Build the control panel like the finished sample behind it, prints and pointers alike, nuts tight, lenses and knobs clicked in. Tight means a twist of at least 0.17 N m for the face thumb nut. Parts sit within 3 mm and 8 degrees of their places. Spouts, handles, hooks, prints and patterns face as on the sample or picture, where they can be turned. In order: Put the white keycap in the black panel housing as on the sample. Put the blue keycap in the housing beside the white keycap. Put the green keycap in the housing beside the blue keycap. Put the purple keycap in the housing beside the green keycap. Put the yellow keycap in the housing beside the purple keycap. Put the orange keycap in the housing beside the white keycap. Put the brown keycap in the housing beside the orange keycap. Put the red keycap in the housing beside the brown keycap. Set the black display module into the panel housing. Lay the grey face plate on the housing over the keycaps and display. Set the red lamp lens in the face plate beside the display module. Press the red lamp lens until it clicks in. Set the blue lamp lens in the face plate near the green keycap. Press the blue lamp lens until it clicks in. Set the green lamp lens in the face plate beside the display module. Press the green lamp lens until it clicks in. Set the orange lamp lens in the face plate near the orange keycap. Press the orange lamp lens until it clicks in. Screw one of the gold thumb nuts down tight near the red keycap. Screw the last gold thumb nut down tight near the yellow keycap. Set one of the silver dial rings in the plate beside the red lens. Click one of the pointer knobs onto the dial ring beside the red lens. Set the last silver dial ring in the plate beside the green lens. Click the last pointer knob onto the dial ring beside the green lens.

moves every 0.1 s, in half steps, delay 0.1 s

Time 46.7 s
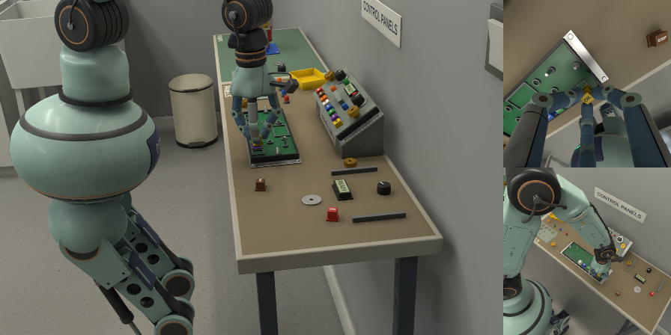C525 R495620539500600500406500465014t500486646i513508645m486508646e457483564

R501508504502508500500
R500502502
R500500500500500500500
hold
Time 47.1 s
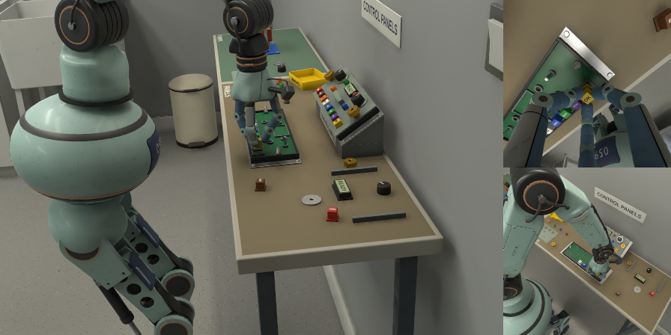C525 R495622540500600501404500471014t500486646i513508645m486508646e458484563

R500500500
R500502500502500498500
R498506500510502492500
R496510497517502485500
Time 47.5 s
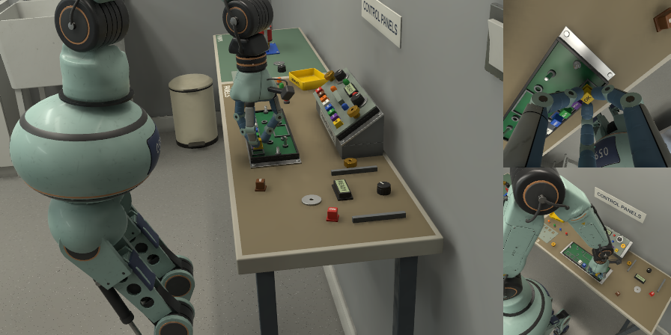C525 R495622541501600502404501471014t500486646i513508645m486508646e458484562

R495510495520502483500
R497508493515500487500
R497504493507500493500
R497502495
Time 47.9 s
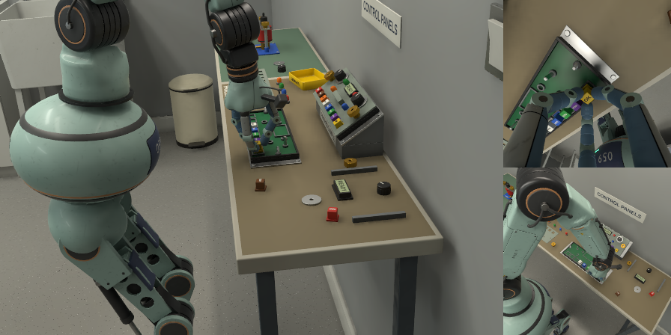C525 R495624540511598514405515473014t500486646i513508645m486508646e457485557

R498504500493500507500
R501504504483500513500
R505504507481500515500
R505502505483500515500
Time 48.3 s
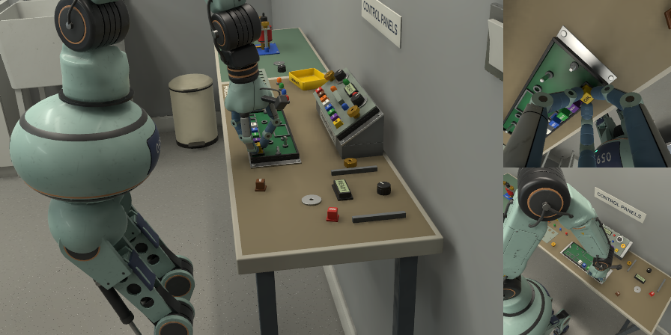C525 R494624540505600507404507472014t500486646i513507645m486508646e459485560

R506502503490500510500
hold
R500500500
hold
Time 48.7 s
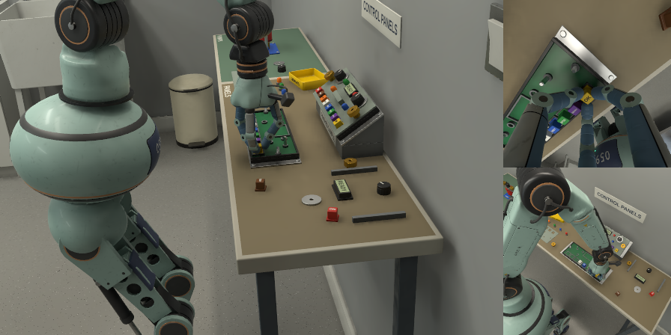C525 R495625540500600500404500472014t500486646i513508646m486508646e460486562

Rt500506497i492497496m509496496
Rt500502499i497499499m504498499
Rt500499500i501500500m499500500
Rt500497500i502501500m498501500
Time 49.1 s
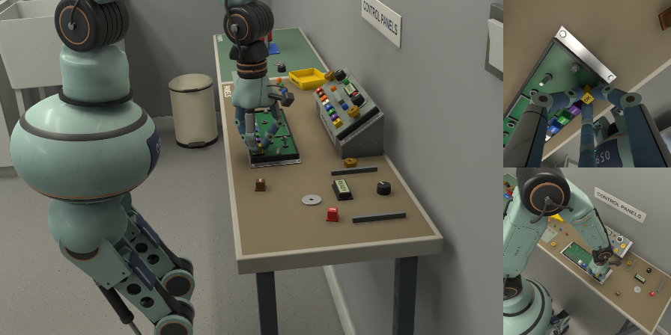C525 R495625540500600501404500472016t500485646i514508646m486509646e460486562

Rt500495500i504502500m496502500
R500494500t500484500i513508500m487507500
R500484502m488507500
R500466512498496500500m491505500
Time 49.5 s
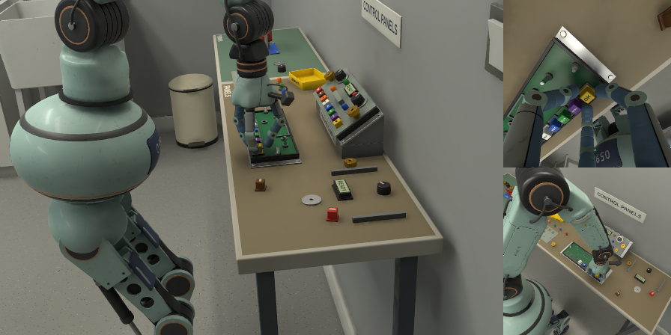C525 R495623540500600501404500472039t500472646i523514646m476514646e459485563

R499452526498490500500
R497460555500476500500t500499501i501501501
R498476585500464500500
R497490609500454500500
